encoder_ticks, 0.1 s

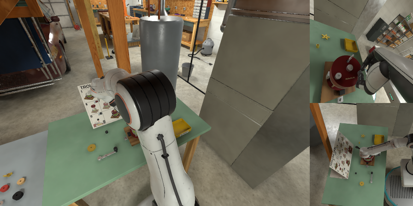R joints -3 16 103 -62 110 106, 493 -94 137, -3 -2 -100, -66 -75 4, 1, tips 24 50 155, 26 81 157, 9 62 97, -14 58 87, -31 57 78. Torso joints 444. Base. Camera 12 109 722, 64 -43 -63, -56 -83 0
2017,2234,3224,1345,3296,3250,1,24,50,155,26,81,157,9,62,97,-14,58,87,-31,57,78,444,0,0,2048

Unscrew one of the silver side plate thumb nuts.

1976,2128,3364,1307,3088,3165,0,25,55,153,27,74,154,9,63,94,-15,59,84,-30,58,77,444,0,0,2048
